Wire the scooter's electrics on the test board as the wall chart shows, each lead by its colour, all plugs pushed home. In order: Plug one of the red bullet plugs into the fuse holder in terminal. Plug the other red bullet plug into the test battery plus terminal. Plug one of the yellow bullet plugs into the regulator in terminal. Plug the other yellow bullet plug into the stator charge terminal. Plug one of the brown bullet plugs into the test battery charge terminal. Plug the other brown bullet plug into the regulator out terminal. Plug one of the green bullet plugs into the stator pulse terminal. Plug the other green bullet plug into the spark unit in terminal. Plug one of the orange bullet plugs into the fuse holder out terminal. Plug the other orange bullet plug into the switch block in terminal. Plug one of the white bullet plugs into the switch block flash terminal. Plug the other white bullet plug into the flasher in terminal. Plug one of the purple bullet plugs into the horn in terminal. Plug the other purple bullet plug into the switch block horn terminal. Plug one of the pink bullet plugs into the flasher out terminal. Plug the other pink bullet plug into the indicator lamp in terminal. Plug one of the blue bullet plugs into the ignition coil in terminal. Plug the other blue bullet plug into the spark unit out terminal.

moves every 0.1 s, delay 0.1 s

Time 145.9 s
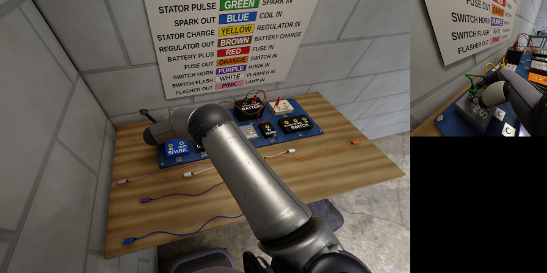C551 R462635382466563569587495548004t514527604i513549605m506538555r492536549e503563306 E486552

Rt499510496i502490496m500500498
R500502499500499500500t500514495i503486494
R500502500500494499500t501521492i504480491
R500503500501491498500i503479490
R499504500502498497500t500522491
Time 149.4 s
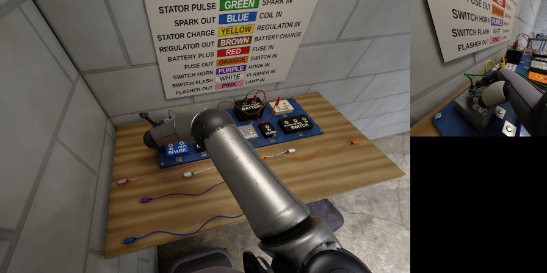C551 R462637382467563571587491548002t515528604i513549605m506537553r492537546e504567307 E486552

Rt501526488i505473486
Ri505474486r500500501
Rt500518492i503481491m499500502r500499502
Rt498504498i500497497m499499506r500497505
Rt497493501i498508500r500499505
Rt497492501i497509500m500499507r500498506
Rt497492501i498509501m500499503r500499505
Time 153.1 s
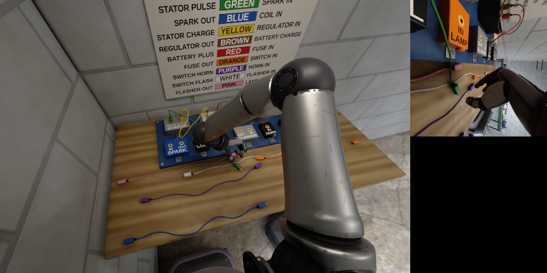C551 R530637333538584461572500569015t513520605i513558605m505536562r492533556e538542308 E486552

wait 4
R500500499
hold
hold
R499511499500499500500
R499522499500498500500
R499528499
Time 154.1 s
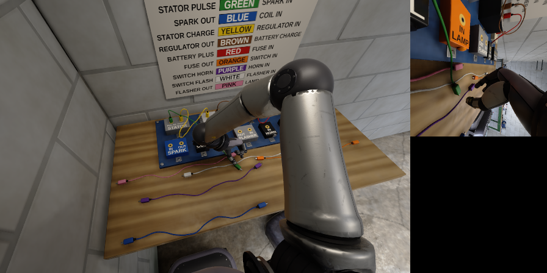C551 R531639333538584461572500570015t513520605i513558605m505536562r492533556e538542308 E486552

R499528500
R499524500
R499519499
R499512499
hold
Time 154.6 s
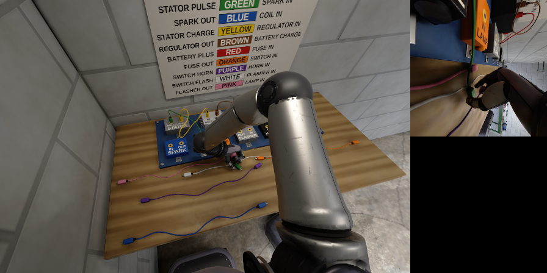C551 R531649333539584461571500571015t513520605i513558605m505536562r492533556e535549311 E486552

hold
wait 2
Rt500505500i500495500
hold
Rt500505500i500494500
Rt500505500i500494500
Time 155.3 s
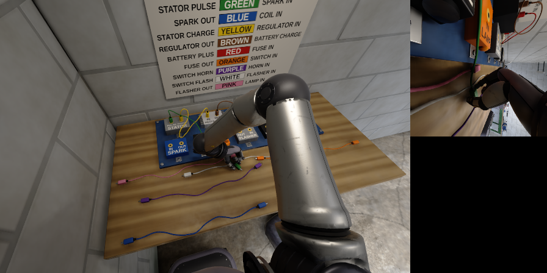C551 R530650333539584462571500571010t512523605i513555606m505536562r492533556e534550311 E486552

Rt501505500i501494500
Rt500505500i501493500
Rt500502499i500496499
Rt500506498i501492497m500500499r500500499
Rt501511496i502488495m500500497r500500497
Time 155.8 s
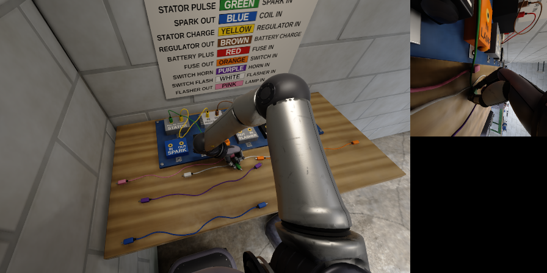C551 R530650333539584462571500571004t512527605i513551607m505536562r492533556e534550311 E486552

Rt501510497i502490497
R500497499t501506498i501494498m500500497r500500497
R500491499m500500497
R500483499r500500498
R499473499m500500497r500501498
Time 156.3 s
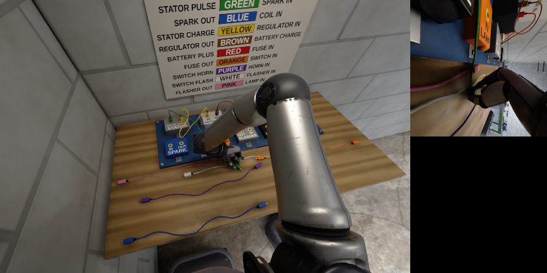C551 R531649333539584462571500571004t512527604i513550606m505537558r492534552e535550311 E486552

R499473499
R499480499
hold
hold
hold
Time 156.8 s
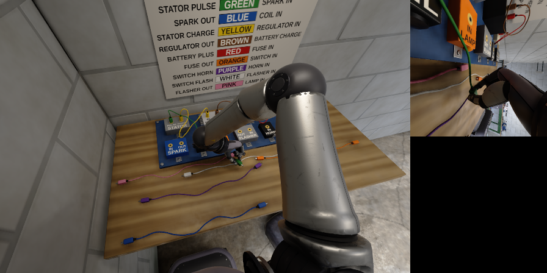C551 R530642333539584462571500571004t513527604i513550606m505537556r492535550e537544309 E486552

hold
R494493500506497507500
R488488501512494513500
R479483503517491519500
R472481505519491522500
